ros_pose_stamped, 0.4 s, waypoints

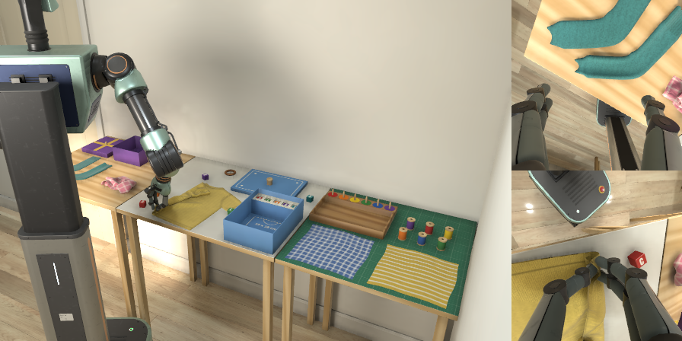R 227 -274 838, 20 28 -94, 56 75 34, 0, tips 0 -7 146, 12 6 148, -12 5 148. L 544 238 946, 0 0 -100, 0 -100 0, 126, tips 0 75 145, 12 -74 147, -12 -74 147. Base. Camera -1449 -622 1819, 90 -3 -44, -3 -100 0
right_pose: {position: {x: 0.2266, y: -0.2742, z: 0.8384}, orientation: {x: 0.310, y: 0.935, z: 0.164, w: 0.051}}
right_gripper: {position: 0.0000}
right_thumb: {thumb_x: 0.0000, thumb_y: -0.0072, thumb_z: 0.1463}
right_index: {index_x: 0.0115, index_y: 0.0056, index_z: 0.1476}
right_middle: {middle_x: -0.0115, middle_y: 0.0046, middle_z: 0.1475}
left_pose: {position: {x: 0.5442, y: 0.2376, z: 0.9461}, orientation: {x: -1.000, y: 0.000, z: 0.001, w: 0.001}}
left_gripper: {position: 0.1261}
left_thumb: {thumb_x: 0.0000, thumb_y: 0.0751, thumb_z: 0.1454}
left_index: {index_x: 0.0115, index_y: -0.0741, index_z: 0.1465}
left_middle: {middle_x: -0.0115, middle_y: -0.0741, middle_z: 0.1465}
base: {forward: 0.0000, left: 0.0000, turn_left: 0.000}

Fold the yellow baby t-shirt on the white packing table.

right_pose: {position: {x: 0.2181, y: -0.2851, z: 0.8300}, orientation: {x: 0.295, y: 0.927, z: 0.221, w: 0.071}}
right_thumb: {thumb_x: 0.0000, thumb_y: 0.0197, thumb_z: 0.1300}
right_index: {index_x: 0.0115, index_y: -0.0159, index_z: 0.1360}
right_middle: {middle_x: -0.0115, middle_y: -0.0165, middle_z: 0.1361}
left_pose: {position: {x: 0.5443, y: 0.2376, z: 0.9461}, orientation: {x: -1.000, y: 0.000, z: 0.001, w: 0.001}}
base: {forward: 0.0000, left: -0.0001, turn_left: 0.000}
